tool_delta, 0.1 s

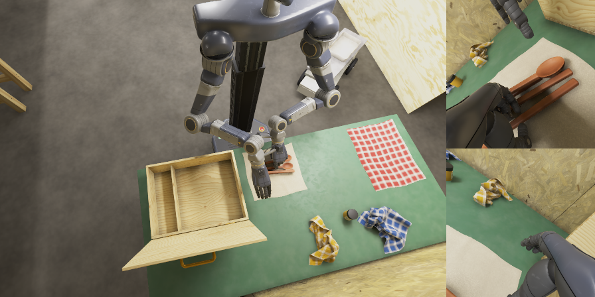R 190 1108 285, 12 99 -4, 23 -7 -97, 96, tips 15 -12 123, 21 106 124, 4 106 125, -12 107 122, -28 104 102. L 262 1205 431, 0 100 -1, -21 1 98, 10, tips 17 -29 107, 18 -64 108, 6 -44 74, -10 -40 66, -21 -39 60. Base. Camera 2060, 0 92 39, 100 0 0

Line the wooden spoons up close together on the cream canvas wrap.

R500500500500500500500t500500501i500500500m499500500r500500500l500500500 L500502499500500500501t500500500i500500499m500500499r500500500l501500499 B500500500
